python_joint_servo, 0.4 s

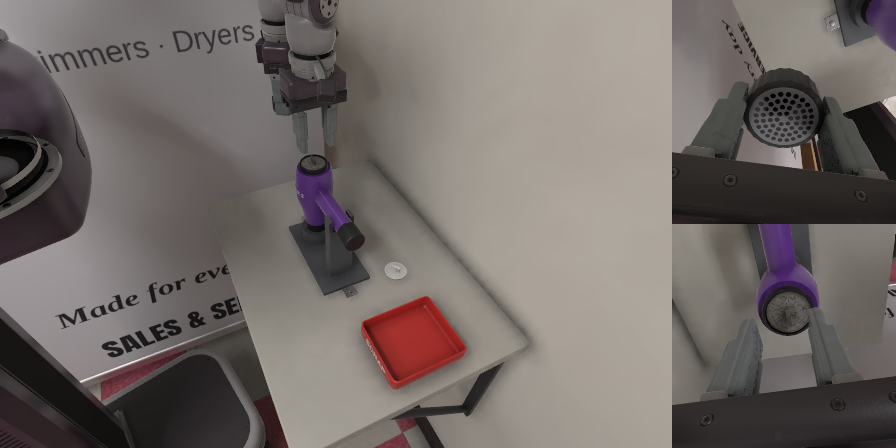R joints -13 40 22 87 0 30 -65, 475 -91 250, -1 0 -100, -98 19 1, 40. L joints -15 49 17 77 0 37 150, 513 64 248, -1 0 -100, -71 -70 1, 58. Torso joints 905. Base. Camera 149 -587 631, 43 57 -70, 80 -60 0
right.servo_j([-0.234, 0.705, 0.387, 1.524, -0.007, 0.531, -1.137])
right.gripper.move(0.040)
left.servo_j([-0.268, 0.847, 0.294, 1.351, 0.007, 0.653, 2.611])
left.gripper.move(0.058)
torso.move(0.905)
base.move(0.000, 0.000, 0.000)

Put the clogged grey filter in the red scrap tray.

right.servo_j([-0.250, 0.786, 0.409, 1.479, -0.006, 0.473, -1.113])
right.gripper.move(0.018)
left.gripper.move(0.048)
